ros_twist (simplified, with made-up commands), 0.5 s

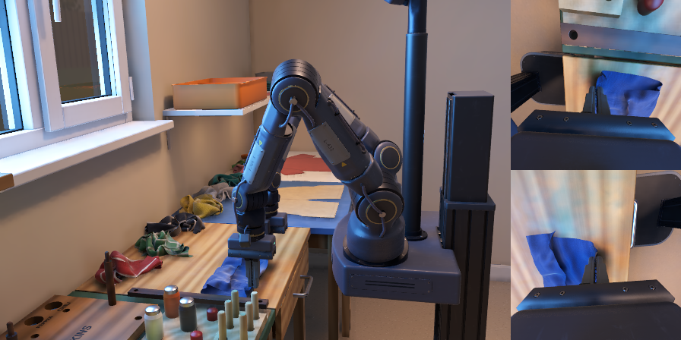R 359 58 793, 0 0 -100, -100 0 0, 2. L 354 239 794, 0 1 -100, 100 1 0, 3. Base. Camera 41 1355 1353, 25 -94 -23, -97 -25 -4

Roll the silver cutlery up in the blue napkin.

right_twist: {linear: {x: 0.065, y: -0.006, z: 0.063}, angular: {x: 0.01, y: 0.14, z: 0.00}}
right_gripper: {position: 0.000}
left_twist: {linear: {x: 0.067, y: -0.002, z: 0.063}, angular: {x: -0.01, y: 0.15, z: 0.00}}
left_gripper: {position: 0.005}
cmd_vel: {linear: {x: 0.000, y: 0.000}, angular: {z: 0.000}}
